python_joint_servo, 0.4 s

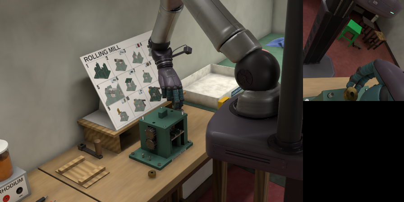R joints 19 50 -16 89 -161 -82 2, 400 -180 188, -2 0 -100, -71 70 2, 18, tips 14 31 124, 24 64 125, 6 63 125, -10 43 56, -22 42 51. Torso joints 859. Camera -195 950 798, 48 -77 -42, -86 -50 -6
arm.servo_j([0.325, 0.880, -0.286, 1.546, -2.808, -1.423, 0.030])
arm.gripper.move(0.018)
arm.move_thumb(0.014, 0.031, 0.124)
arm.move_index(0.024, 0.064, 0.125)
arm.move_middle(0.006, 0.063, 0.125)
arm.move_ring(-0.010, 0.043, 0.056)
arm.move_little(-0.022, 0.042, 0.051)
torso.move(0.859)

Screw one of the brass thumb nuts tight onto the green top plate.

arm.servo_j([0.267, 0.937, -0.404, 1.533, -2.801, -1.419, -0.108])
arm.gripper.move(0.003)
arm.move_thumb(0.016, 0.051, 0.117)
arm.move_index(0.022, 0.053, 0.122)
arm.move_middle(0.006, 0.054, 0.121)
arm.move_ring(-0.010, 0.044, 0.056)
